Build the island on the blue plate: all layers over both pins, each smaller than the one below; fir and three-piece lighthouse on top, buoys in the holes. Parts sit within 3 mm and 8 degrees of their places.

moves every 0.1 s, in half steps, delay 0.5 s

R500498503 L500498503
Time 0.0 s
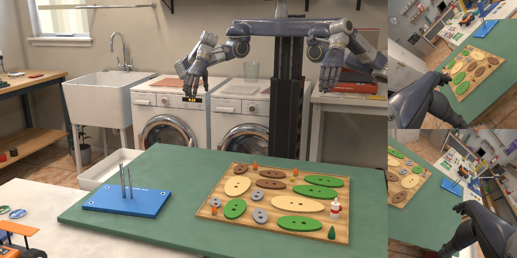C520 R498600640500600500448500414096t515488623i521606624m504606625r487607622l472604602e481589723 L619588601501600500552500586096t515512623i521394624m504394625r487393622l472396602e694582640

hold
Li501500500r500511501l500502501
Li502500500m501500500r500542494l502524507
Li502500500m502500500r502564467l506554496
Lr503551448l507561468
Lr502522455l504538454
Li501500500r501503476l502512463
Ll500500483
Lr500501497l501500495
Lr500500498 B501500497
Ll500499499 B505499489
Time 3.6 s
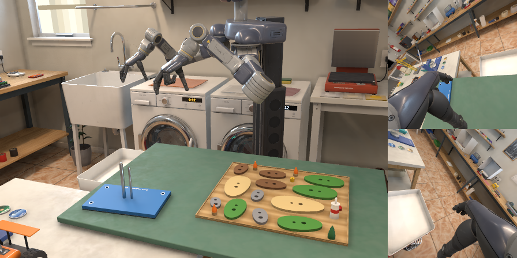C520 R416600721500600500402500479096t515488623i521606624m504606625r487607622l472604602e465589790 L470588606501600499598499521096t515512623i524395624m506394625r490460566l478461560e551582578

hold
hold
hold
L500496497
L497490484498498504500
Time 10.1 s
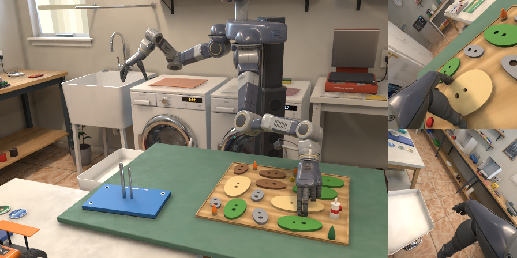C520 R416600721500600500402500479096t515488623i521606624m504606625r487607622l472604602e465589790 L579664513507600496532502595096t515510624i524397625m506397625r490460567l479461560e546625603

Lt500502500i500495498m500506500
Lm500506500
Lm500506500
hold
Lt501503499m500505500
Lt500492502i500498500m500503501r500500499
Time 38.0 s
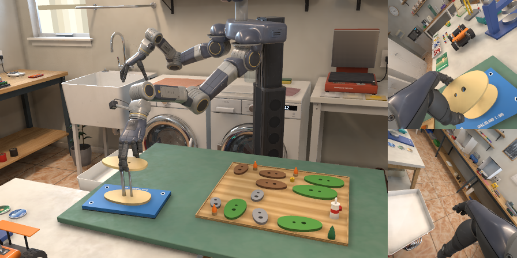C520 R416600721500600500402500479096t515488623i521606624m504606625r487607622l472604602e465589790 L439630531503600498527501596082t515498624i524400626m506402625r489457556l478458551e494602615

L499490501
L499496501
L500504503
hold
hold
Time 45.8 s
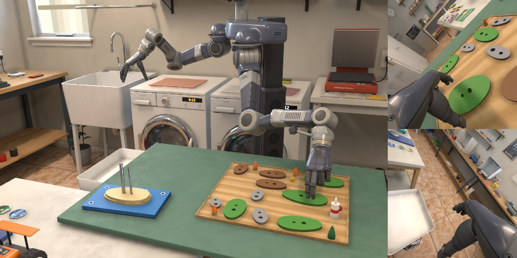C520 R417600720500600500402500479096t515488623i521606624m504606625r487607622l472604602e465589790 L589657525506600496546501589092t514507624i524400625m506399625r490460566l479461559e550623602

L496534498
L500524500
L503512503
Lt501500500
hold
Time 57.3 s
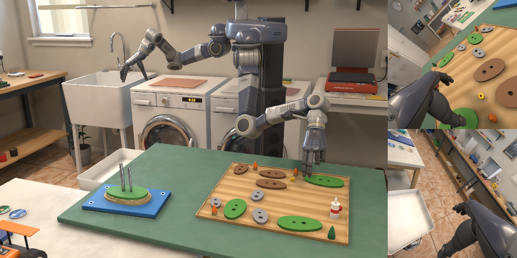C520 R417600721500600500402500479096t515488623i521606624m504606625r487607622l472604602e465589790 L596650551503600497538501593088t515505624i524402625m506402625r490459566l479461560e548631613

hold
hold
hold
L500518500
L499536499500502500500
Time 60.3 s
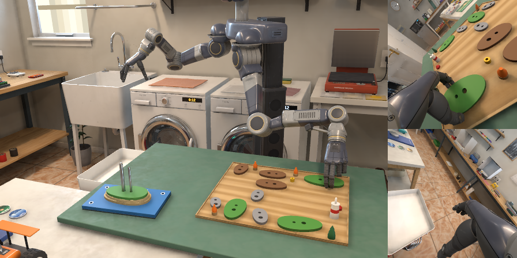C520 R417600721500600500402500479096t515488623i521606624m504606625r487607622l472604602e465589790 L613663553506600497540501592071t515497625i524410625m506412625r491460562l479461556e559629610

L386478486e437518532
L386478486500498503500
L386478486500498503500i499514500m499512499r499499499l500499498
L386478486501498501500
L388478485501498501500
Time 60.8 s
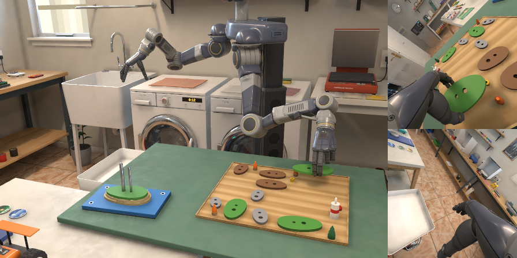C520 R416600721500600500402500479096t515488623i521606624m504606625r487607622l472604602e465589790 L599650551506600496539501592071t515497624i524410625m506412625r490460559l479460554e553630611

L388480485r500499499
L385480485499498501500
L386478486499496501500
L386476486501496501500
L385476485
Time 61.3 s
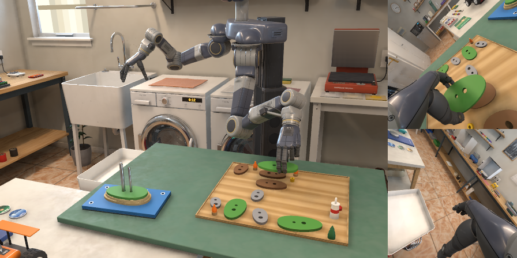C520 R417600721500600500402500479096t515488623i521606624m504606625r487607622l472604602e465589790 L566645547505600497537501593071t515497624i524410625m506412625r490458557l478458551e539635621

L385478485500498503500
L386478486
L386478486500498500500
L385478485500498500500
L385478485499498501500
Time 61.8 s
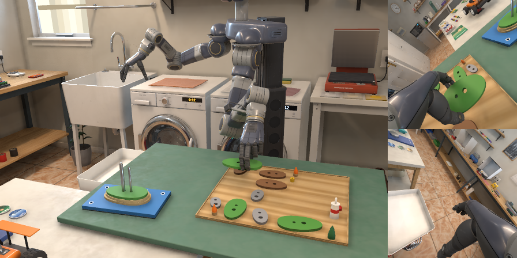C520 R416600721500600500402500479096t515488623i521606624m504606625r487607622l472604602e465589790 L534639543505600498534501594071t515497624i524410625m506412625r490457556l478458551e531635626

L386478486500498503500
L386476486500498503500
L386476486499498501500
L386476486499498501500
L386478486500498500500
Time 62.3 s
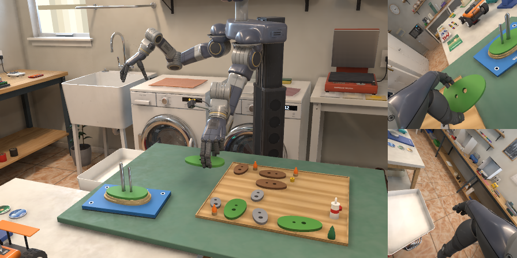C520 R416600721500600500402500479096t515488623i521606624m504606625r487607622l472604602e465589790 L502633538504600498532501595071t515497624i524410625m506412625r490457556l478458551e520630623

L386478486499496501500
L389478486
L396480488500498503500
L410486489
L438504493
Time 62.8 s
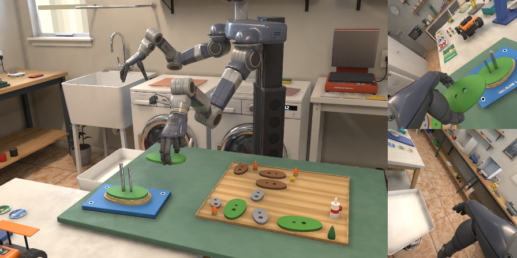C520 R416600721500600500402500479096t515488623i521606624m504606625r487607622l472604602e465589790 L466627534504600498530500595071t515497624i524410625m506412625r490457556l478458551e504616617

L468522497
L489520499
hold
Lt501475498m501512499
hold
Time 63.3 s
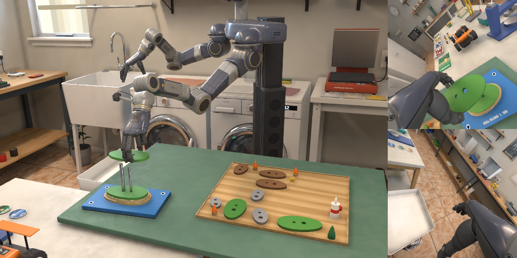C520 R416600721500600500402500479096t515488623i521606624m504606625r487607622l472604602e465589790 L441623530503600498528501596071t515497624i524410625m506412625r490457556l478458551e495602612

hold
L503500500
L504502502
L504506502
L504510502
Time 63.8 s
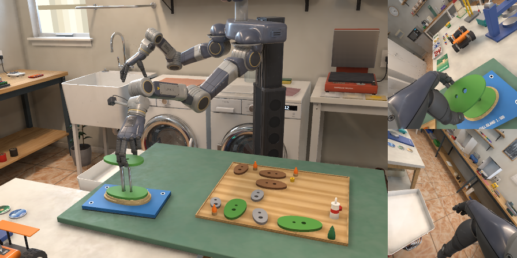C520 R417600721500600500402500479096t515488623i521606624m504606625r487607622l472604602e465589790 L438627530503600498528501596071t515497624i524410625m506412625r490457556l478458551e495600612

L504512502
L501512501
L501506501
hold
hold
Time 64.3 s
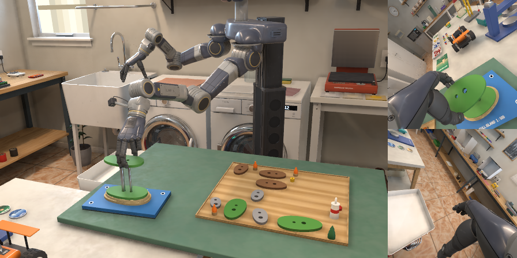C520 R416600721500600500402500479096t515488623i521606624m504606625r487607622l472604602e465589790 L438628530502600498528501596071t515497624i524410625m507412625r490457556l478458551e495601612

hold
L501516501t502478499i498511500m499510499
L501534501t502480500i498510500m499509499
L504550502501500504500t502482500i499509500m499508499
L504554502502500509500t501483500
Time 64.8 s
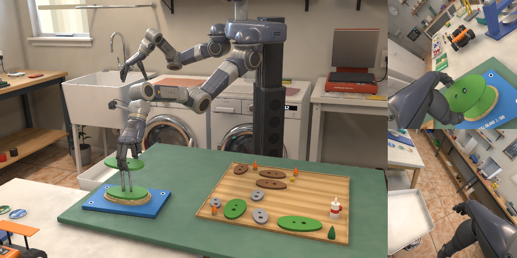C520 R416600721500600500402500479096t515488623i521606624m504606625r487607622l472604602e465589790 L438630530502600498528501596071t515497624i524410625m507412626r490457556l478458551e495601612

L506550500504500510500t501484500i500508500m500507499
L506538500503500513500t501485500m500506499
L506524500505500517500i499507500
L506512500506500522500
L506506500504500520500t500486500m500506500
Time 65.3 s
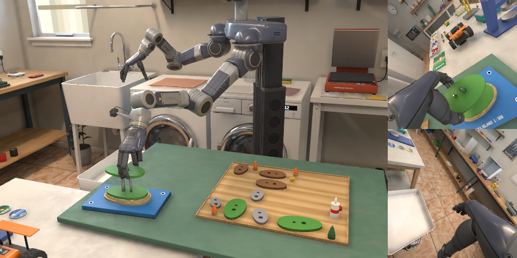C520 R416600721500600500402500479096t515488623i521606624m504606625r487607622l472604602e465589790 L438639530501600499528501596071t515497624i524410625m506412625r490457556l478458551e497604613

L506510500503500516500m500505500
L504520502502500506500
L501530501500500494500
L501532501
L503522500
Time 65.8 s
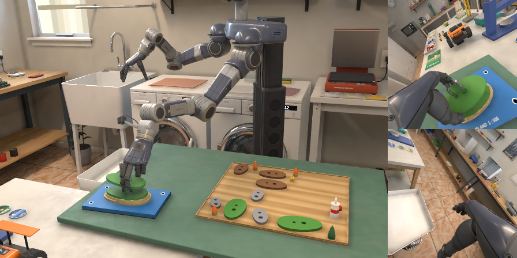C520 R417600721500600500402500479096t515488623i521606624m504606625r487607622l472604602e465589790 L438647530485599503528501596072t515498624i524410625m506412625r490457556l478458551e500610615

L504514502
L504512502
hold
L503506500
hold
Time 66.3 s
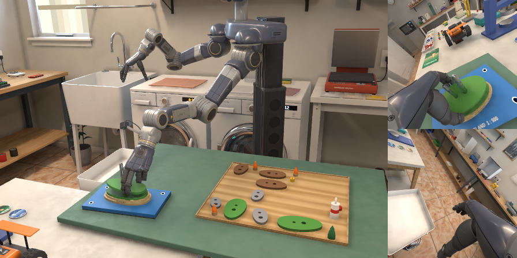C520 R416600720500600500402500479096t515488623i521606624m504606625r487607622l472604602e465589790 L438653530483599504528501596072t515498624i524410625m506412625r490457556l478458551e502612615

hold
Lt500490500i500505500m500504500
L501498501t500497500i500502500m500501500
L501498501500498500500t500501500i500499500m500499500
L504494502t500502500i500498500m500498500
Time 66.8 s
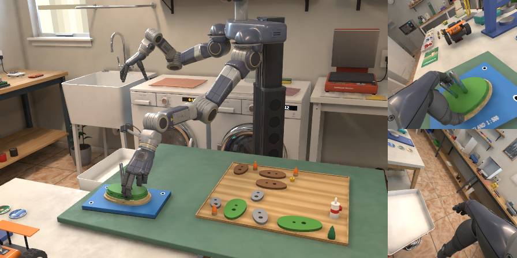C520 R416600721500600500402500479096t515488623i521606624m504606625r487607622l472604602e465589790 L439655530483599504528501596072t515498624i524410625m506412625r490457556l478458551e502613615

L508476501t500503500i500496500m500497500
L516458497500502500500t500504500i500496500m500496500e491492502
L543460488499500499500t500502500i500496500m500495500r500500503l500501504
L575474479499500496500i500498500r500501504l500501503
L598490472499498496500r500502507l501502506
L610496467499498496500r500501504l500500503
L614502466499498493500r500499504l500500503
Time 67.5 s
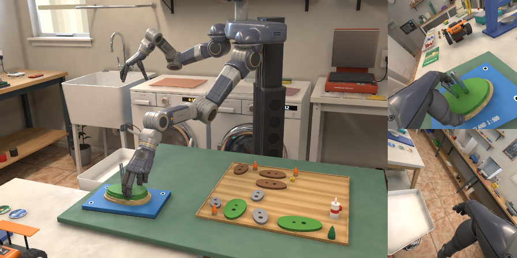C520 R416600721500600500402500479096t515488623i521606624m504606625r487607622l472604602e465589790 L439653529484599504527501596077t515500624i524408625m506410625r490457556l478458551e502613615

L614502466r500500502l500500502
L614502466499500496500r500500502
L614500466498498494500
L614500466499498493500r500501501l501500501
L614500466499498493500r500501501
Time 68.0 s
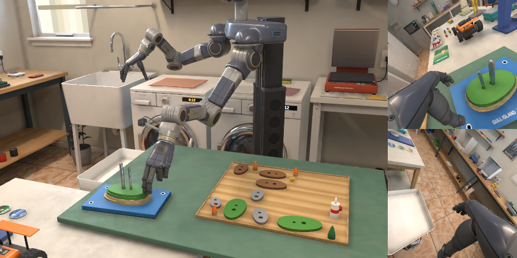C520 R417600721500600500402500479096t515488623i521606624m504606625r487607622l472604602e465589790 L460647523487599502527501596083t515503624i524404625m506405625r490459562l478460556e507617615

L614500466498498494500
L612502467499498496500r500500501l500501501
L612502467499498496500
L612500467498498494500
L614500466498498494500
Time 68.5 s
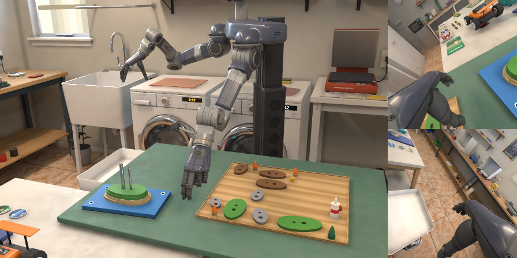C520 R417600721500600500402500479096t515488623i521606624m504606625r487607622l472604602e465589790 L491648513492600501526501597083t515503624i524404625m506405625r490459565l478460558e516620610

L614500466498498494500
L612500467498498494500
L612500467498498494500
L612500467498498494500
L611502468498498494500
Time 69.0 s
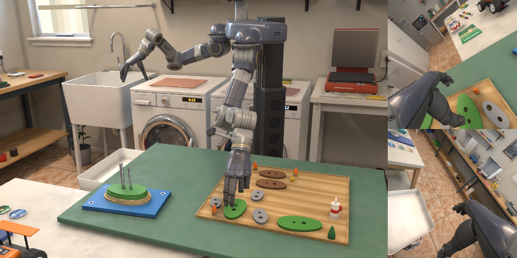C520 R417600720500600500402500479096t515488623i521606624m504606625r487607622l472604602e465589790 L526649502498600500524501597083t515503624i524404625m506405625r490460566l479461560e529617600

L601510472498500494500
L585520475499500496500
L555530486
L527534495499498499500
L507522499
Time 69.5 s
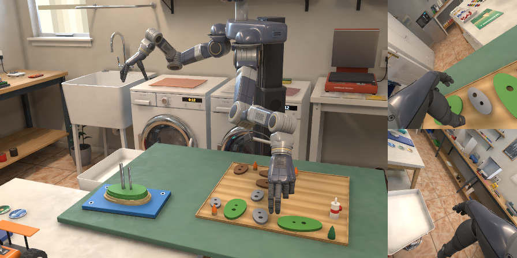C520 R417600720500600500402500479096t515488623i521606624m504606625r487607622l472604602e465589790 L557650492503600499522501597083t515503624i524404625m506405625r490460566l479461560e544609589

hold
hold
hold
L505512506497498500500
L505524509494498500500
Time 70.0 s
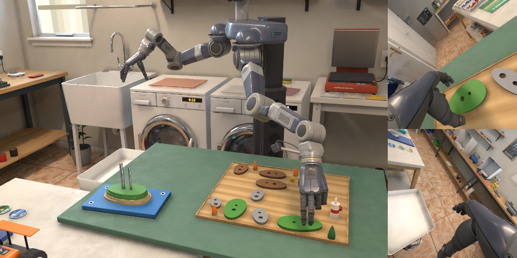C520 R417600720500600500402500479096t515488623i521606624m504606625r487607622l472604602e465589790 L573656487506600499522500598083t515503624i524404625m506405625r490460566l479461560e554603586

L504528507494498500500
L502522506494498500500
L503512513496498501500
L503504519499498501500
L501504510503498500500
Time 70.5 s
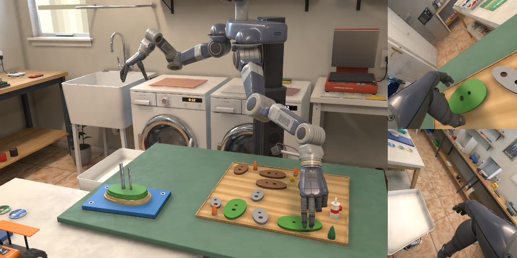C520 R417600720500600500402500479096t515488623i521606624m504606625r487607622l472604602e465589790 L574658487506600497521501598083t515503624i524404625m506405625r490460566l479461560e554604586

L500508500507500499500
L500508497i500501500
Lt501499501
L501504501500500500500t501498501
Lt501497501m500499500
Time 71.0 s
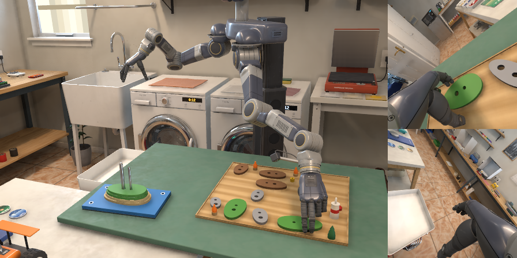C520 R417600720500600500402500479096t515488623i521606624m504606625r487607622l472604602e465589790 L574663489506600494519505598083t515502624i524404625m506405625r490460566l479461560e552610590

Lt501494500i500505500m500504500
Li500506500m500505500
Li500506500
Lt500492500i500507500m500505500
Li500507500m500505500
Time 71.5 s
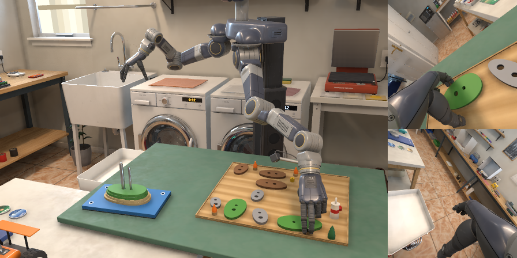C520 R417600721500600500402500479096t515488623i521606624m504606625r487607622l472604602e465589790 L574664489507600497519501598084t514504624i524405625m506405625r490460566l479461560e554607588

Lt500492500i500507500m500505500
Lt500492500i500507500m500505500
Li500507500m500505500
Lt501492501i500507501m500505500
Lt501492501m500505500
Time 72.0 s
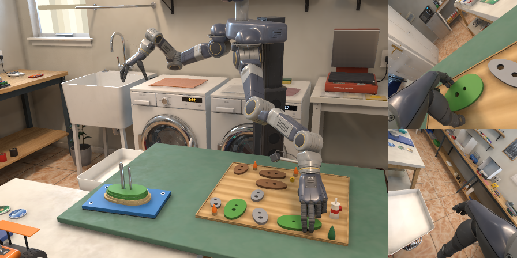C520 R417600721500600500402500479096t515488623i521606624m504606625r487607622l472604602e465589790 L574664489507600497519501598075t515501624i524410625m506411625r490460566l479461560e554607588

Lt501497500i500501500m500505500
Lt501498500m500505500
Lt501494501i499502500m500501500
Lt501484500i499507500m500505499r500500498l500499498
L501506504t502474499i499511500m500509498r500500497l501500497
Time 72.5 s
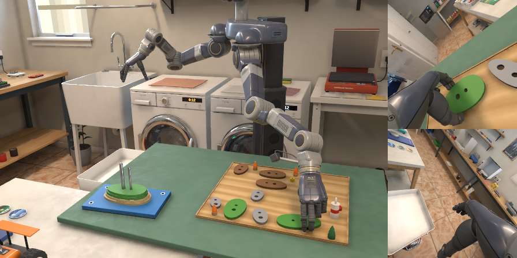C520 R416600721500600500402500479096t515488623i521606624m504606625r487607622l472604602e465589790 L574664489507600497519502598064t514496624i524416625m506419625r490460566l479461560e554607588

Lt502472497i499512499m500511497l501499497
L500502503t502472497i499513499m500512497r500500497l501499497
L499480501r500500497
L494454505i499514499l500500498
L475438520500494500500r500500497l500500498
L449442539500490500500e438536526
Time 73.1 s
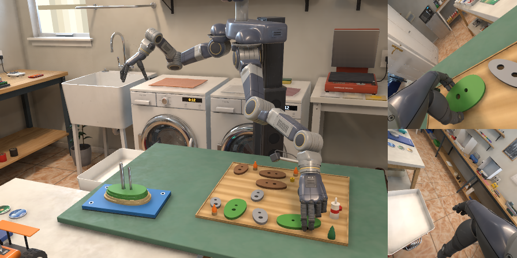C520 R416600721500600500402500479096t515488623i521606624m504606625r487607622l472604602e465589790 L574664489507600497519502598060t515495624i524417625m506421625r490460564l479461558e554607588

L423466555500486500500r500499497l500499498
L405492568501482501500
L396504573501480501500
L396504573501480501500r500499498l500499498
L396504573501480501500
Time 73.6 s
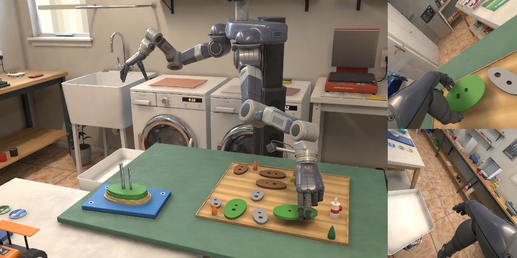C520 R417600720500600500402500479096t515488623i521606624m504606625r487607622l472604602e465589790 L568653493507600497516502599059t515494624i524417626m506422625r490460559l479460554e545613592

L396504573501480501500
L396504573501482501500t501473497r499499499
L395504572501482501500
L395504572501480501500
L394504573501480501500
